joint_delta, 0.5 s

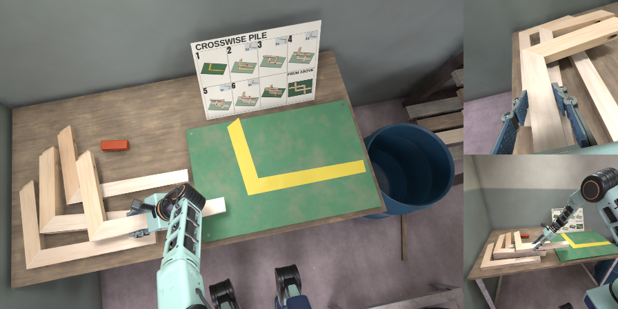R joints -40 37 -32 109 -98 -62 -131, 492 318 98, 3 71 -70, 100 -5 0, 50. Torso joints 230. Base. Camera 348 30 1061, 28 -6 -96, -26 -97 -2

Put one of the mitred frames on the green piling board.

R499496499505503503493490 B502476500
